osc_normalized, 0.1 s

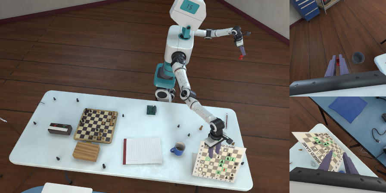R 355 -835 1036, 22 -20 -95, -75 -66 -4, 44. L 654 189 1098, 59 -5 -80, -8 -100 0, 13. Base. Camera -26 -1396 2173, -9 63 -77, 98 19 4

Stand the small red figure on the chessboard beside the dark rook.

[-0.148, -0.026, -0.025, 0.027, 0.020, -0.081, 0.32, 0.000, 0.000, 0.000, 0.000, 0.000, 0.000, 1.00, 0.000, 0.000, 0.000]
